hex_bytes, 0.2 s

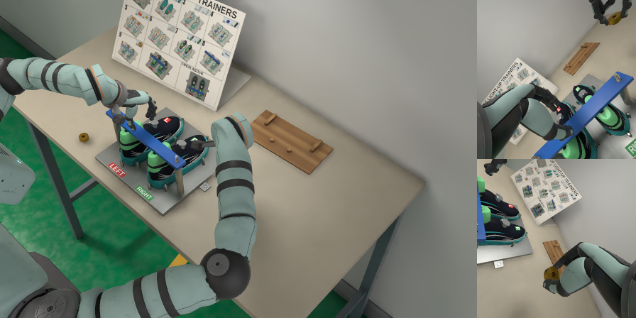R 3 1008 850, 0 100 0, 23 0 97, 11, tips 13 22 104, 13 55 105, 5 38 53. L -231 1001 949, 0 100 0, -69 0 -72, 40, tips 13 -13 105, 18 -65 106, 4 -65 105. Base. Camera 1195, 1 77 64, 100 -1 0

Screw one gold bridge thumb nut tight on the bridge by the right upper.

800800800800800800FFF8008008008008008008008008008008008008008008006077F98BF7FB7D97417FC80790D6C9800800800
